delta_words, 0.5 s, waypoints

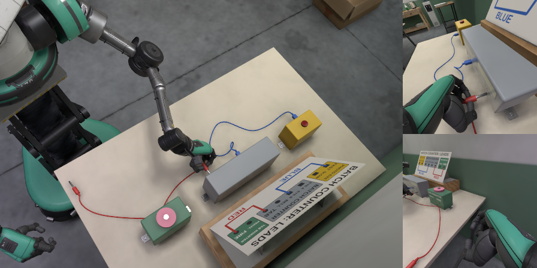R -352 1092 162, 43 83 35, 76 -12 -64, 13, tips 17 27 106, 17 67 108, 6 43 74, -10 40 66, -21 39 60. L 105 1174 406, 12 91 -38, -79 -15 -60, 2, tips 18 -35 105, 18 -58 108, 6 -45 63, -10 -43 55, -22 -42 51. Base. Camera 1202, 7 91 41, 100 -8 0

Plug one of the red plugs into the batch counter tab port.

R right 0 close 1t500500500i500499500r500500500l500500499 L right 2 near 4 tipaway 0 close 2t501493496i501507496m500500500r500501500l500500500 B500500500
